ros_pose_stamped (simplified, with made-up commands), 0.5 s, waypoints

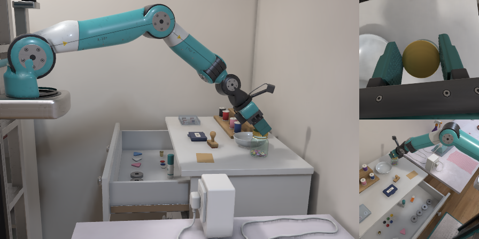R 914 59 920, 66 -4 -75, -5 -100 0, 50. Camera 506 -1083 1229, 11 97 -24, 99 -11 2
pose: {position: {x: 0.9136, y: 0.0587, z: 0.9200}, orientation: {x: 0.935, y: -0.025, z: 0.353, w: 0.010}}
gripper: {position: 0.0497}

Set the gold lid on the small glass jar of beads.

pose: {position: {x: 0.8540, y: 0.0516, z: 0.9191}, orientation: {x: 0.937, y: -0.017, z: 0.350, w: 0.007}}
gripper: {position: 0.0397}
